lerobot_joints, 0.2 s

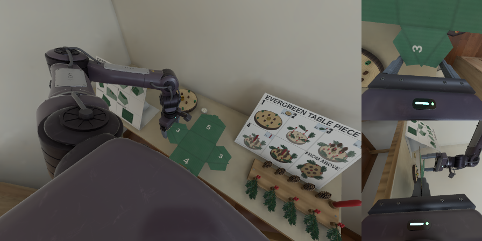R joints 1 32 -82 99 19 19 -78, 242 140 99, 42 91 0, 1 0 100, 1. L joints 62 79 -84 116 -74 -12 44, 345 348 110, -4 -1 -100, -98 -17 4, 97. Torso joints 816. Base. Camera 106 52 717, 42 40 -82, 69 -72 0
{"right_j1.pos": 0.9, "right_j2.pos": 31.5, "right_j3.pos": -82.1, "right_j4.pos": 99.0, "right_j5.pos": 19.3, "right_j6.pos": 19.4, "right_j7.pos": -77.9, "right_grip.pos": 1, "left_j1.pos": 61.7, "left_j2.pos": 79.0, "left_j3.pos": -84.2, "left_j4.pos": 115.5, "left_j5.pos": -73.6, "left_j6.pos": -12.5, "left_j7.pos": 44.5, "left_grip.pos": 88, "t1.pos": 816.5, "forward.pos": 0.0, "left.pos": 0.0, "turn_left.pos": 0.0}

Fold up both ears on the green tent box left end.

{"right_j1.pos": 1.0, "right_j2.pos": 31.5, "right_j3.pos": -82.1, "right_j4.pos": 99.0, "right_j5.pos": 19.2, "right_j6.pos": 19.3, "right_j7.pos": -77.9, "right_grip.pos": 0, "left_j1.pos": 62.2, "left_j2.pos": 78.9, "left_j3.pos": -83.6, "left_j4.pos": 116.1, "left_j5.pos": -74.7, "left_j6.pos": -12.0, "left_j7.pos": 45.3, "left_grip.pos": 80, "t1.pos": 816.4, "forward.pos": -0.1, "left.pos": -0.2, "turn_left.pos": 0.0}
